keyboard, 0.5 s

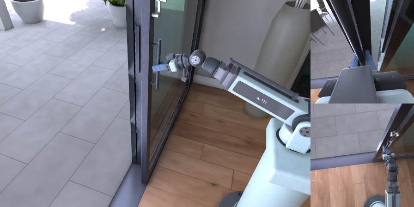R 26 605 1030, -86 42 30, 33 0 95, 20. Camera 1657, 2 63 77, 100 -4 0

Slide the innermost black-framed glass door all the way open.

> d26 w72 x20
